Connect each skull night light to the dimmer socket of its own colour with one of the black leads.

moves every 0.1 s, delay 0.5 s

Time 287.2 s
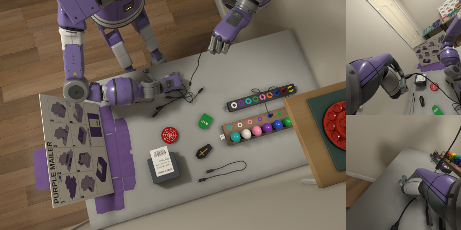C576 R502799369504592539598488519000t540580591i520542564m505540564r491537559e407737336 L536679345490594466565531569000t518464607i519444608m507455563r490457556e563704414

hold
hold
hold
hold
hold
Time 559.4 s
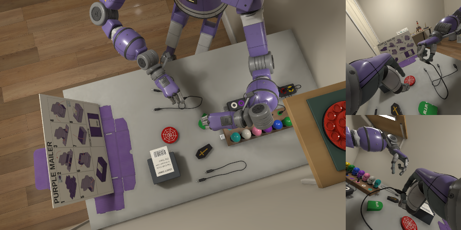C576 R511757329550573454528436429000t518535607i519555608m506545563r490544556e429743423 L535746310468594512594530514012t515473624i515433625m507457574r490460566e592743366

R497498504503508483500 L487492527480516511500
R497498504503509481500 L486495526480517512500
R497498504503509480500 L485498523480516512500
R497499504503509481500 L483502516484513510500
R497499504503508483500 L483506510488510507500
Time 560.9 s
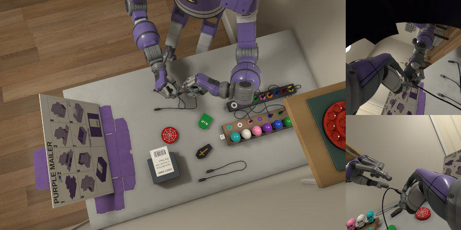C576 R507754333572533440460449424000t518535607i519555608m506545563r490544556e458763450 L516741335429567480562547436012t515473624i515433625m507457574r490460566e584757384

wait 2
L498502500501499500500
L496505499502497500500
L492509499503494500500e492506510
L488512499504491500500
L487515500504490500500
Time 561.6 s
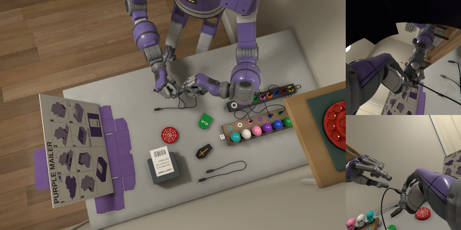C576 R508754333572534440460449424000t518536607i520555608m506545563r490544556e458763450 L516741335429567480562547437012t515473624i515433625m507457574r490460566e584757384

L488516501504491500500
L492513503
L496509504
L498504503
Rt502510495i500490494 L499501501
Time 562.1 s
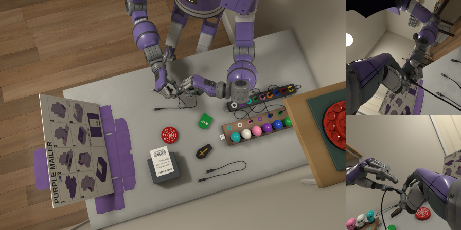C576 R507754333572534440460449424000t518536607i520555608m506545563r490544556e458763450 L512746335432569476569550447012t515473624i515433625m507457574r490460566e581760389

L500500500
hold
hold
hold
hold
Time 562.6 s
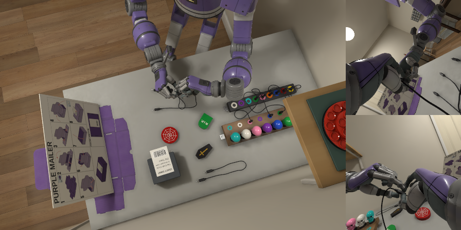C576 R508754333572534440460449424000t518536607i519555608m506545563r490544556e458763450 L509750336432569475571551451012t515473624i515433625m507457574r490460566e579761393

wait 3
Lt500496500i500504500
hold
Lt500496500i500505500
Lt499496500i500505500
Lt499496500i500505500
Lt500496500i501505500
Lt500501500i501505500
Li501505500
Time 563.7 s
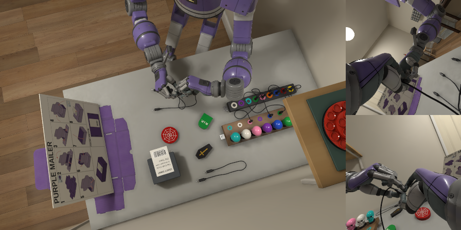C576 R507754333572534440460449424000t518535607i519555608m506545563r490544556e458763450 L510750336432569475571551451008t516469624i516437625m507457574r490460566e579761393

Lt500498500i500502500
Lt501490498i501507497m500500499r500500499
Lt501483495i502513494m500500497r500500497
Lt502480493i503517492
Li503517493m500500497r500500497
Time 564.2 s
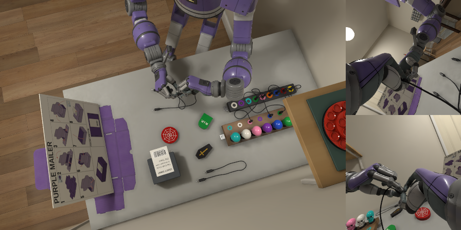C576 R507754333572534440460449424000t518535607i519555608m506545563r490544556e458763450 L510750336432569475571551451002t515467625i516443626m507457574r490460566e579761393

Lm500500497r500500497
Lm500500497
Lm500500497r500500497
hold
Lm500500497r500499497
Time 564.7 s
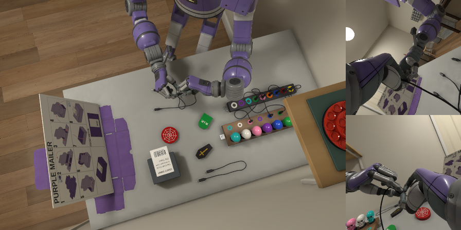C576 R508754333572534440460449424000t518535607i519555608m506545563r490544556e458763450 L510750336432569475571551451000t515465624i516445625m507457572r490460563e579761393

hold
Lm500500497r500499498
hold
Lm500499498r500499499
hold
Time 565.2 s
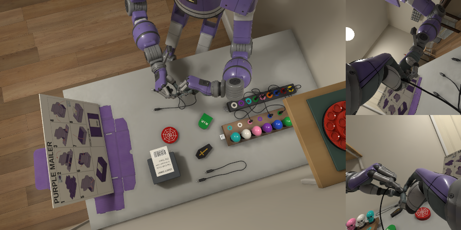C576 R507754333572534440460449424000t519535607i519555608m506545563r490544556e458763450 L510750336432569475571551451000t515465624i517445625m507457567r490460559e579761393

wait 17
Rt500509495i502491494
Rt500504498i501495498
Rt500499500i499500500
R501500500i499501500
Rt500498500i499502500
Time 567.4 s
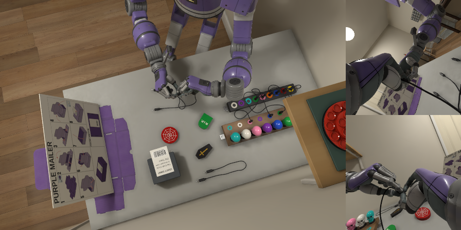C576 R507754333572534440460449424000t519535607i519555608m506545563r490544556e458763450 L510750336432569475571551451000t515465624i517445625m507456564r490458556e579761393

Rt500498500i500503500
Rt501496500i500504500
Rt500493501i499508500m500499504r500498504
Rt499496500m500500506r500499505
Rm500500506r500499505
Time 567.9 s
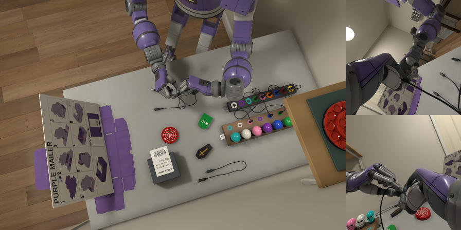C576 R508754333572534440460449424002t518534607i518556608m506545563r490544556e458763450 L510750336432569475571551451000t515465624i517445625m507456564r490458556e579761393

Rm500500506r500499505
Rm500499505r500499504
Ri500500499m500499504r500498504
R500499500m500500502
hold
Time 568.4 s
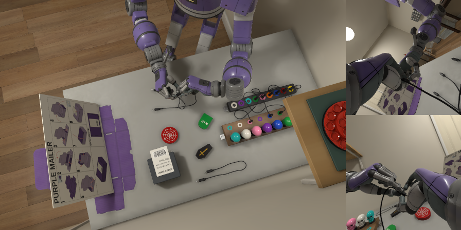C576 R508754333572534440460449424011t518528607i517565608m506544568r490542561e458763450 L510750336432569475571551451000t515464624i517445625m507456564r490458556e579761393

R496501501
R491503502
R484507502502499502500
R478513499504498506500
R480516494508497513500 L502502500501498501500
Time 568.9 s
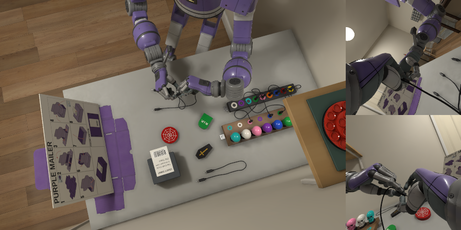C576 R508754333572534440460449424011t517528607i517565608m506543574r490540566e458763450 L510750336432569475571551451000t515464624i517445625m507456564r490458556e579761393

R486517489512495520500 L506505501503496502500
R491516486514494524500 L510506502505494503500
R491517486515494526500e468476461 L512507502506493504500
R490517487515494526500 L513509502506492504500
R488518488516494526500 L514510502506492504500
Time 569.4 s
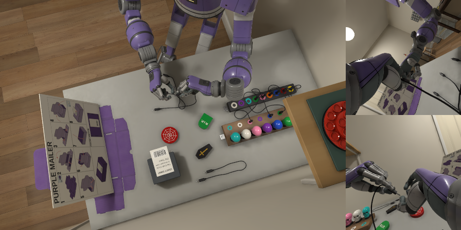C576 R499760333570544444467451420011t517528607i517565607m506544574r490540566e447760448 L510751336432569474571552452000t515464624i517445625m507456564r490458556e580761394

R487519491516494525500 L515510502506492504500e512500521
R486519493515494525500 L516510502507491505500e514499522
R484520496514494524500 L516511503507490505500e512498523
R482521498514494523500 L516511503507490505500e513497524
R480521502512495520500 L516511503507491505500e511496522
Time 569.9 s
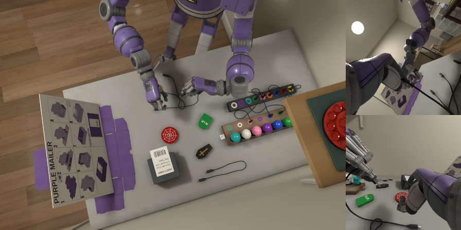C576 R493770327545583468496466406011t517528607i517565607m506544574r490540566e433748429 L516755337431567473572560467000t515464624i517445625m507456564r490458556e581763404

R480522505509497515500 L515510502507491505500
R484520506506498509500 L512508502506493504500
R490517504 L508505501504495502500e505498511
R496510502 L504503501502498501500e507498505
Le504499502
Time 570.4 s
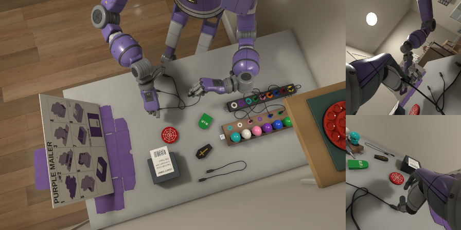C576 R482782326508600495515494401011t517528607i517565607m506544574r490540566e430738414 L525760338430565469571570488000t515464624i517445625m507456564r490458556e588762416

hold
hold
hold
hold
hold
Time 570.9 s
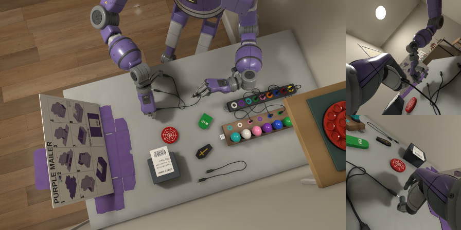C576 R477789329500600500517500401011t517528607i517565607m506544574r490540566e430738414 L529763338430564468568573498000t515464624i517445625m507456564r490458556e590761421

R501502500
R503505500
R506508501
R509511501
R508514501
R505514501
R502511501
R501507501
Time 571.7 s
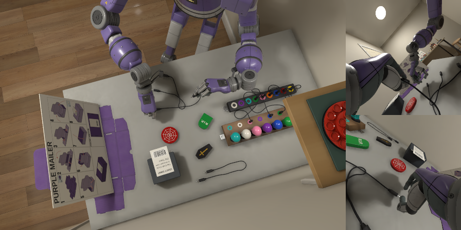C576 R478790329500600500517500401011t517528607i517565607m506544574r490540566e431739414 L528763339430564468568573498000t515464624i517445625m507456564r490458556e590761421

R500504500
hold
Rt500501500
Ri500500501
Rt500503500i500498501
